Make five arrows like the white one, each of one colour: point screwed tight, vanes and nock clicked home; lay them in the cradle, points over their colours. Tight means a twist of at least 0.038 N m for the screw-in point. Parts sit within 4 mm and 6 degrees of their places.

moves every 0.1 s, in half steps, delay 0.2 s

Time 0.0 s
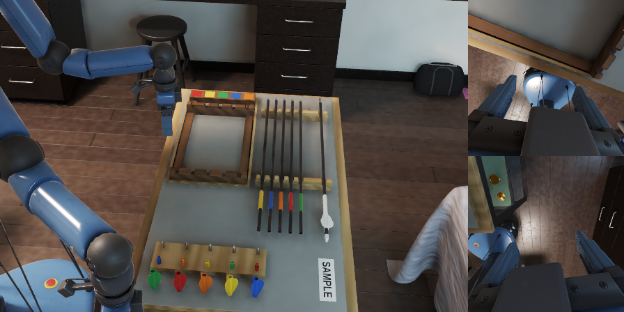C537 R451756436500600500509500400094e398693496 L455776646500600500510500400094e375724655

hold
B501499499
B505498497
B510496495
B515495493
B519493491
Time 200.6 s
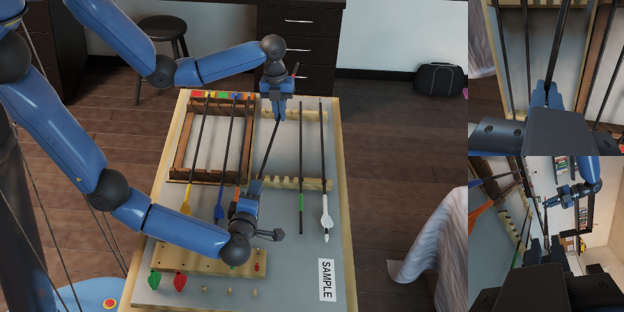C537 R519765563524500597504400499019e433733520 L540768644515599497404515524008e453726640

R500500500480500414500
R500500500478500398500
R500498500476500396500
R500498500476500394500
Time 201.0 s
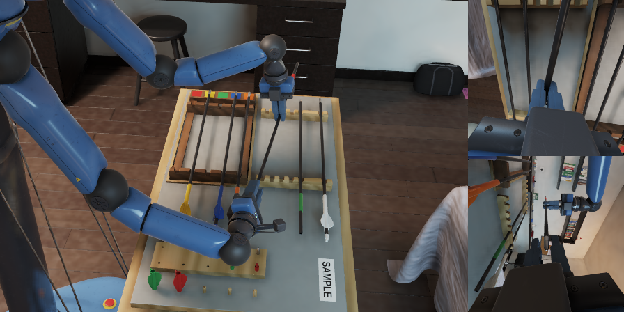C537 R519765563524500597461408510019e433733520 L540768644515599497404515524008e453726640

R500500500476500394500
R500500500476500394500
R498500502476500394500
R498498502476500394500
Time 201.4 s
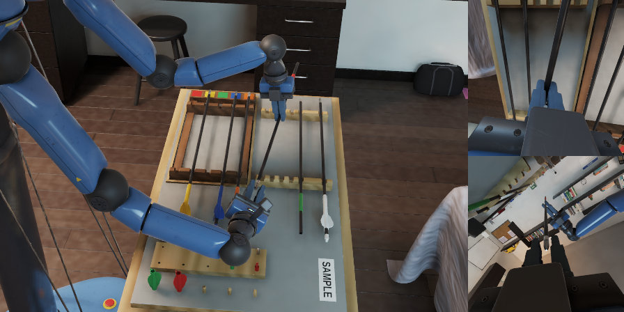C537 R519765563524500597408467523019e433733520 L540768644515599497404515524008e453726640

R500498500476500394500
R500500500476500394500
R500500500476500394500
R500500500474500394500
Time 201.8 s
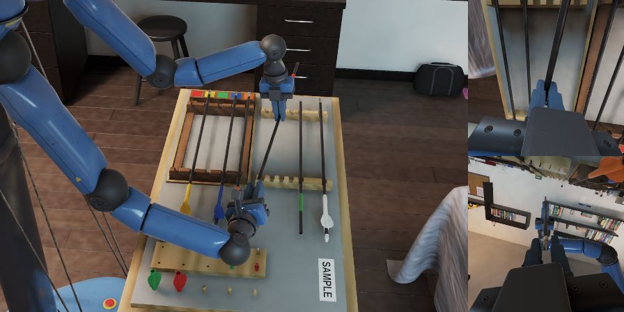C537 R519765563524500597415548521019e433733520 L540768644515599497404515524008e453726640

R500498500474500394500
R498498500476500394500
R498500500476500396500
R500500500476500396500
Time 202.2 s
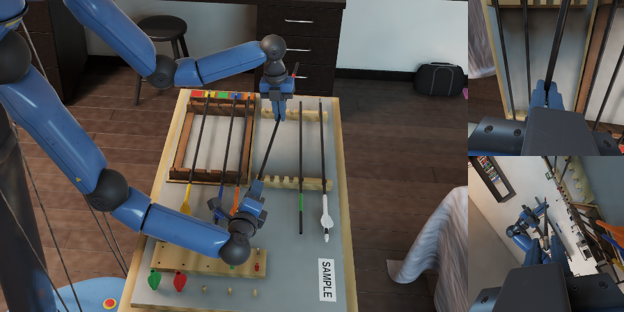C537 R519765563524500597477597505019e433733520 L540768644515599497404515524008e453726640

R500500500476500394500
R500498500476500394500
R500500500474500394500
R500500502474500394500
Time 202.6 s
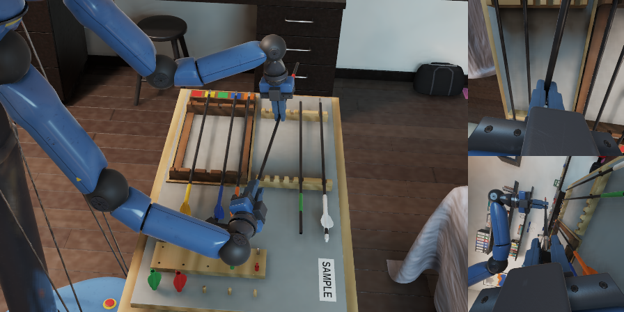C537 R519765563524500597554583487019e433733520 L540768644515599497404515524008e453726640

R498500502476500394500
R498498500476500396500
R500498500476500394500
R500500500476500394500
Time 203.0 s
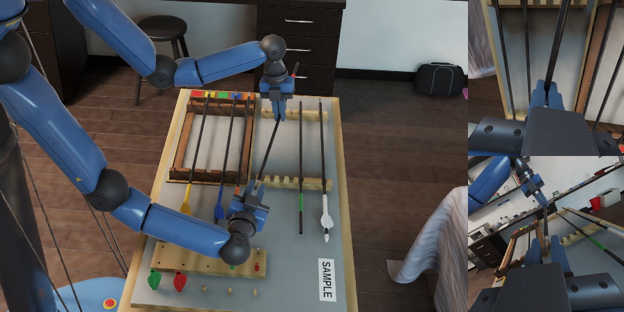C537 R519765563524500597596516476019e433733520 L540768644515599497404515524008e453726640

R500500500476500396481
R500500500474500394500
R500498500476500402500
R498498500487500439500
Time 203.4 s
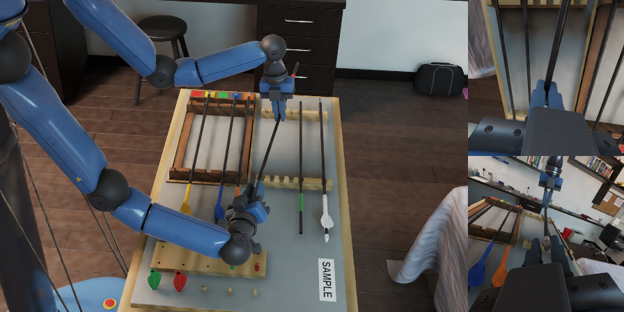C537 R519765563524500597576438481018e433733520 L540768644515599497404515524008e453726640

R498500500496500486500
R500500500509500541500
R500500500520500586500
R500498500524500604500
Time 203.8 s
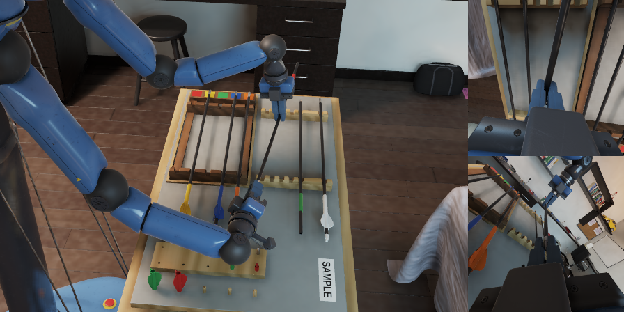C537 R519765563524500597550414488008e433733520 L540768644515599497404515524008e453726640

R500498500524500606500
R498500500524500606500
R498500500524500606500
R500500500524500606500
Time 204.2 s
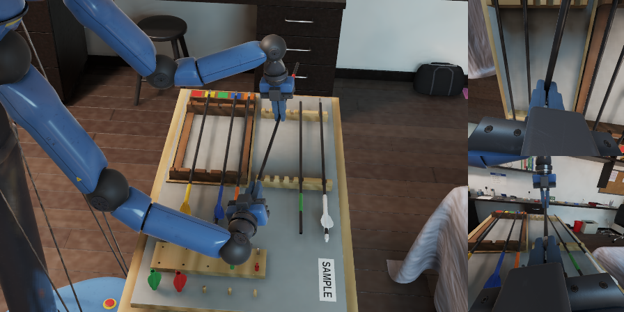C537 R519765563524500597595481477008e433733520 L540768644515599497404515524008e453726640

R500498500525500608500
R500498500525500608500
R498500500524500606500
R498500500524500606500
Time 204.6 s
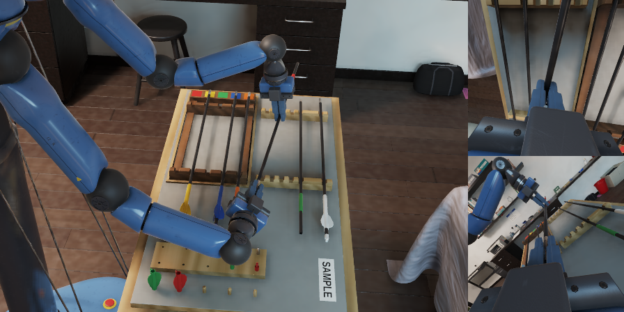C537 R519765563524501597577561481008e433733520 L540768644515599497404515523008e453726640

R500500500524502606500
R500498500524500606500
R500498500524500606500
R500500500524500606500
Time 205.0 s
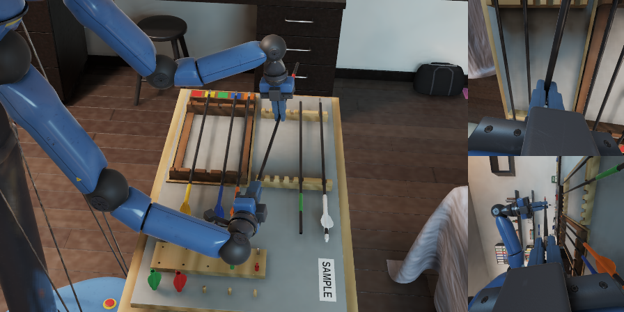C537 R519765563524500597508600498008e433733520 L540768644515599497404515524008e453726640

R498500500526500606500 L500500500500502500500
R500500500524500606500
R500500500524500606500 L498498500
R498498500525500608500
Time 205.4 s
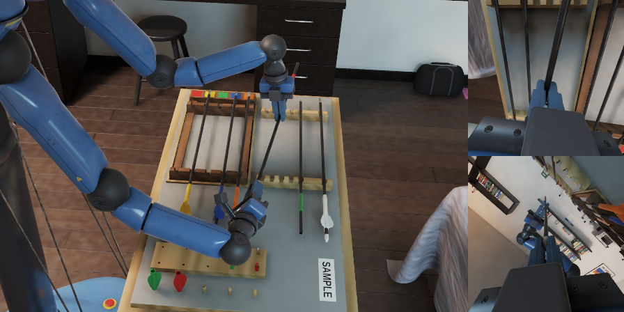C537 R519765563524500597442580514008e433733520 L540768644515599497404515524008e453726640

R498498500524500606500
R500500500524502606500
R500500500524500606500
R500500500524500606500
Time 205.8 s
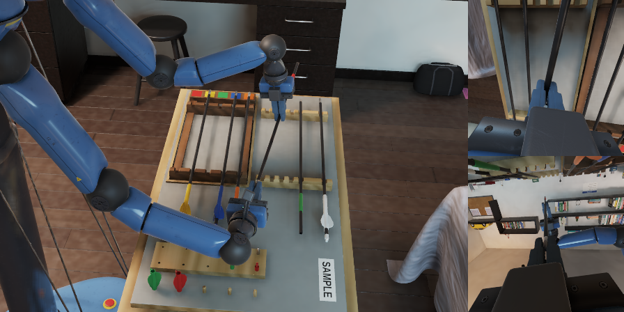C537 R519765563524500597403499524008e433733520 L540768644515599497404515524008e453726640

R500498500524500606500
R500500500524500606500
R500500500524500606500
R500498500525500608500
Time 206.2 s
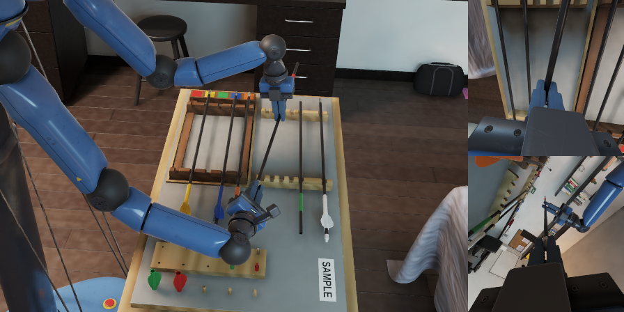C537 R519765563524500597436425516008e433733520 L540768644515599497404515524008e453726640

R498498500524500600511
R498500500513500561500
R500500500
R500498500500500502500
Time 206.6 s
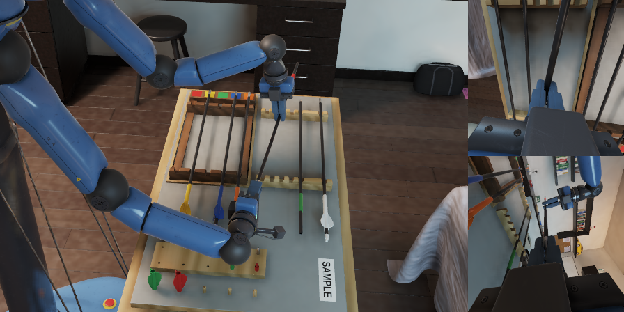C537 R519765564524500597504400499008e433733520 L540768644515599497404515524008e453726640

hold
hold
R500500500491500459500
R500500500480500416500
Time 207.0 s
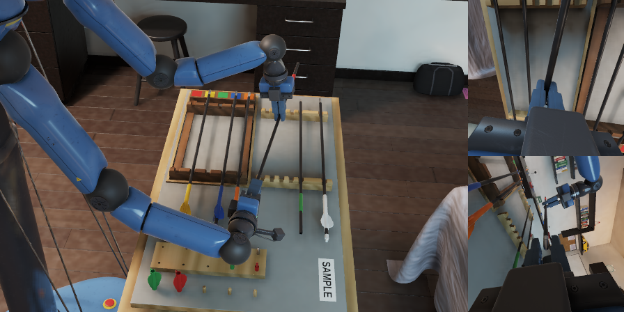C537 R519765564524500597508400498019e433733520 L540768644515599496404515524008e453726640

R500500500476500402500
R498500500476500402500
R500498500478500400500
R500498500478500400500
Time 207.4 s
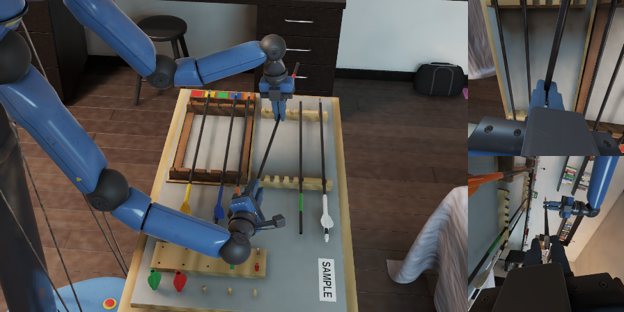C537 R519765564524500597451414513019e433733520 L540768644515599496404515524008e453726640

R500500500476500400500
R498500500476500402500
R498498500476500402500
R500500500476500400500
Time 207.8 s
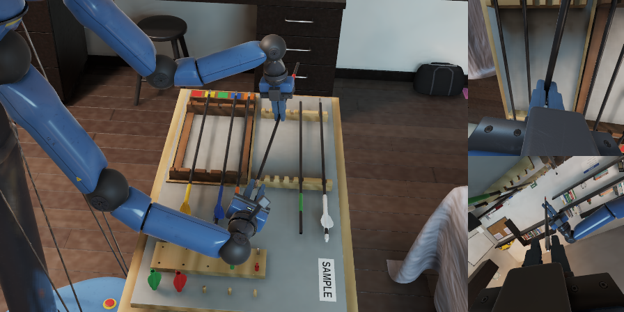C537 R519765564524500597409466523019e433733520 L540768644515599496404515524008e453726640

R500500500476500400500
R500498500476500402500
R500500500476500402500
R500500500476498400500
